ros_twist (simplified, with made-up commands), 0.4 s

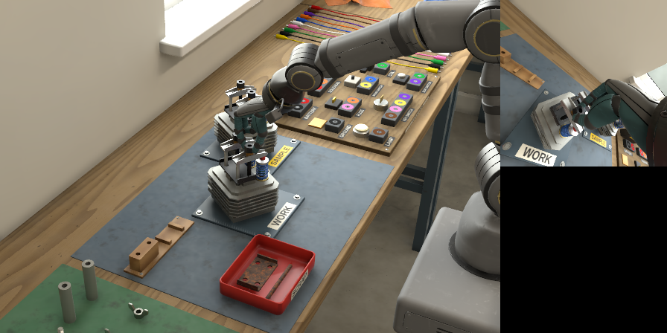R 519 25 155, -1 2 -100, 98 -21 -1, 4, tips 12 28 104, 13 52 105, 6 37 53. Base. Camera 9 1082 887, 36 -75 -55, -90 -44 2

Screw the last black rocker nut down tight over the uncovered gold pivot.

twist: {linear: {x: 0.002, y: 0.000, z: 0.002}, angular: {x: -0.02, y: 0.00, z: -1.90}}
gripper: {position: 0.000}
thumb: {thumb_x: 0.000, thumb_y: 0.000, thumb_z: 0.000}
index: {index_x: 0.000, index_y: 0.000, index_z: 0.000}
middle: {middle_x: 0.000, middle_y: 0.000, middle_z: 0.000}
cmd_vel: {linear: {x: 0.000, y: 0.000}, angular: {z: 0.000}}
